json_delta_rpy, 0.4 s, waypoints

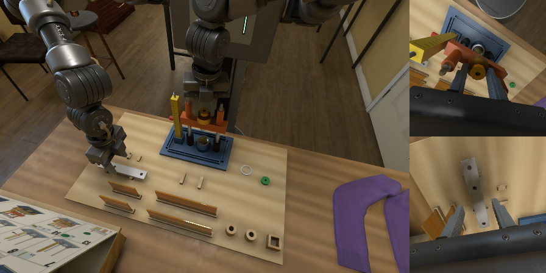R 581 -205 873, 0 0 -100, -100 0 0, 53. L 417 24 1004, 0 -1 -100, -29 96 -1, 35. Base. Camera 829 128 1442, -59 -14 -80, -26 96 2

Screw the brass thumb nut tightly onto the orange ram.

{"right": {"position": {"x": 0.0, "y": -0.1, "z": 0.1}, "rotation": {"roll": -0.1, "pitch": 0.0, "yaw": 0.1}}, "left": {"position": {"x": 0.4, "y": 0.1, "z": 0.3}, "rotation": {"roll": 0.3, "pitch": 0.7, "yaw": 57.8}}}
